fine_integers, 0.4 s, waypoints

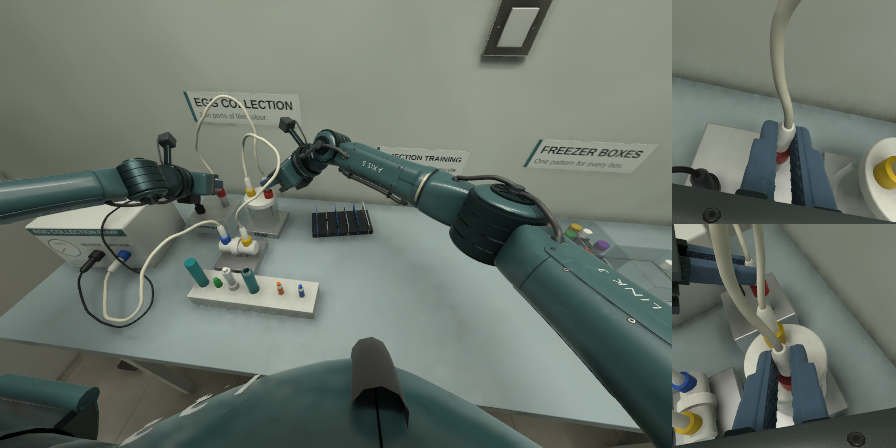R 581 236 156, 20 80 -56, 97 -25 -1, 11. L 584 385 134, 82 1 -58, 0 -100 -1, 12. Base. Camera 106 7 484, 72 9 -69, 12 -99 0
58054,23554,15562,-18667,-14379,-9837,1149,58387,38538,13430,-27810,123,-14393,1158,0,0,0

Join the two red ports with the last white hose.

58258,23600,14391,-18900,-14501,-9532,0,58187,38813,10971,-28200,0,-13527,0,7,-8,-1
